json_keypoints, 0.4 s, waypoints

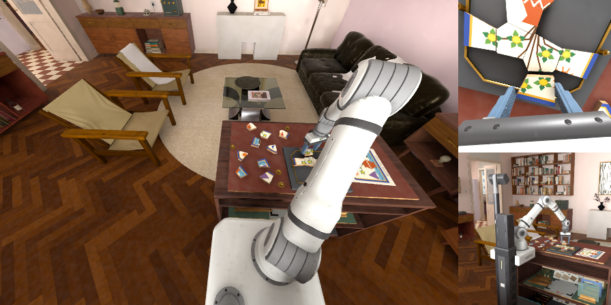R 549 -253 888, 0 0 -100, -36 93 0, 66. Base. Head 3 52. Camera -1 154 1530, 62 3 -78, 5 -100 0
{"arm": {"points": [548.9, -252.3, 1008.3, 564.8, -292.6, 888.4, 533.5, -212.6, 888.2]}, "base": [0.0, 0.0, 0.000], "head": [0.052, 0.900]}

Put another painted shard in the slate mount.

{"arm": {"points": [549.4, -253.0, 996.0, 564.7, -291.8, 876.1, 534.5, -214.7, 875.9]}, "base": [-0.1, 0.0, 0.000], "head": [0.052, 0.890]}
